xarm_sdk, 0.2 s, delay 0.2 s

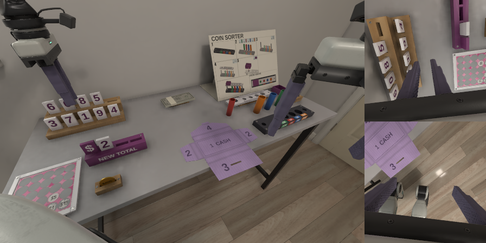R 425 -118 186, 0 0 -100, 0 -100 0, 128. L 354 504 159, 0 -1 -100, -67 -74 1, 25. Base. Camera 147 35 394, 69 31 -65, 41 -91 0
right.set_servo_cartesian([425.0, -117.8, 186.3, -180.0, -0.1, 0.0])
right.set_gripper_position(850)
left.set_servo_cartesian([354.1, 503.8, 159.2, 179.4, -0.4, -41.9])
left.set_gripper_position(165)
base.move(0.0, 0.0, 0.0)

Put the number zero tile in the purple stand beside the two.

right.set_servo_cartesian([424.9, -117.8, 186.2, -180.0, 0.0, 0.0])
left.set_servo_cartesian([381.2, 597.2, 150.3, 180.0, 0.1, -41.9])
